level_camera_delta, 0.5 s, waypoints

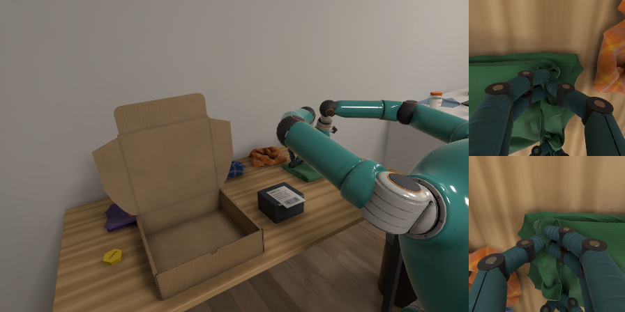R 332 509 1148, -14 96 26, 41 29 -87, 0, tips 0 -11 145, 12 3 146, -12 5 146. L 224 513 1086, -14 96 25, -39 -29 87, 0, tips 0 8 145, 12 -5 146, -12 -6 146. Base. Camera 1362, -3 39 92, 100 9 0

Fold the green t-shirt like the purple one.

R507505488491500495500t500527484i500479488m500480489 L505503487491500495500t500475484i500521488m500520489 B500500500
